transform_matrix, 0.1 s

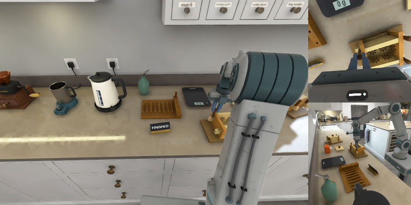R 545 -130 128, -1 0 -100, -11 -99 0, 13. Base. Camera 7 156 623, 75 6 -65, 7 -100 0
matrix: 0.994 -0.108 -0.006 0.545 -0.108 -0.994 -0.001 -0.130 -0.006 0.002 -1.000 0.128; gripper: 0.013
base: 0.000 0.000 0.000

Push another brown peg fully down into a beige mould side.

matrix: 0.994 -0.108 -0.008 0.545 -0.108 -0.994 -0.001 -0.131 -0.008 0.001 -1.000 0.114; gripper: 0.000
